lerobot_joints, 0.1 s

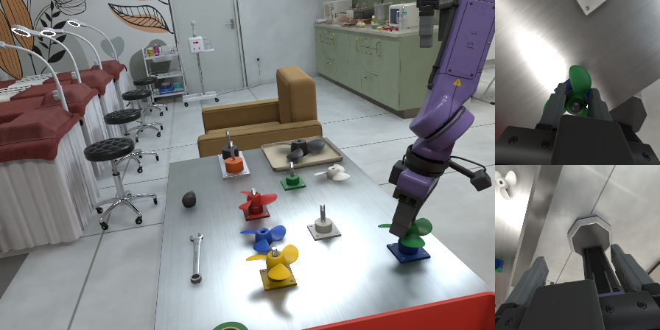R joints 142 0 67 78 113 104 -148, 417 78 1188, 0 0 -100, 0 -100 0, 94. L joints 161 19 -58 133 65 -25 -99, 273 518 920, 26 4 -97, 14 -99 0, 35. Torso joints 758. Camera -35 1147 1337, 70 -61 -37, -69 -72 -12
{"right_j1.pos": 142.0, "right_j2.pos": -0.1, "right_j3.pos": 67.2, "right_j4.pos": 77.6, "right_j5.pos": 112.7, "right_j6.pos": 104.1, "right_j7.pos": -148.1, "right_grip.pos": 100, "left_j1.pos": 161.1, "left_j2.pos": 18.8, "left_j3.pos": -57.6, "left_j4.pos": 132.8, "left_j5.pos": 64.8, "left_j6.pos": -24.5, "left_j7.pos": -99.5, "left_grip.pos": 37, "t1.pos": 757.9}

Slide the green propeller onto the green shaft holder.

{"right_j1.pos": 142.0, "right_j2.pos": -0.1, "right_j3.pos": 67.2, "right_j4.pos": 77.6, "right_j5.pos": 112.7, "right_j6.pos": 104.2, "right_j7.pos": -148.2, "right_grip.pos": 100, "left_j1.pos": 160.1, "left_j2.pos": 13.8, "left_j3.pos": -58.9, "left_j4.pos": 133.3, "left_j5.pos": 65.3, "left_j6.pos": -29.9, "left_j7.pos": -95.5, "left_grip.pos": 31, "t1.pos": 757.4}
